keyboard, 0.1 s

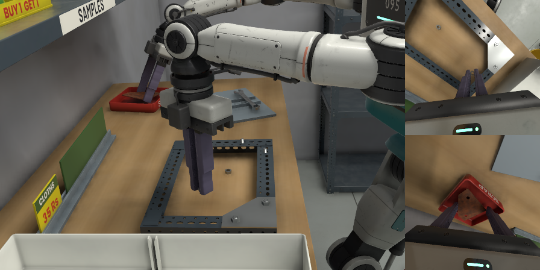R -213 445 1337, -44 88 -15, 32 0 -95, 86. L -31 403 690, 0 100 -1, 68 -1 -74, 12. Base. Camera 478, -3 41 91, 100 7 0

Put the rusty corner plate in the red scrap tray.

R> f3 x10 L> x12
